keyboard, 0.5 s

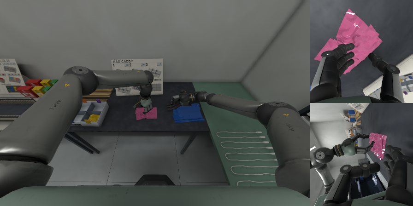R 92 548 494, -98 21 0, 21 98 0, 21, tips 0 27 111, 23 66 147, 0 66 147, -23 66 146. L -83 625 490, -13 98 13, -67 -19 72, 35, tips 0 27 145, 23 -25 147, 0 -26 147, -23 -25 147. Base. Head 0 49. Camera 1425, 0 76 66, 100 0 0

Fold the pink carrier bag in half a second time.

R> x1 L> f17 s1 q2
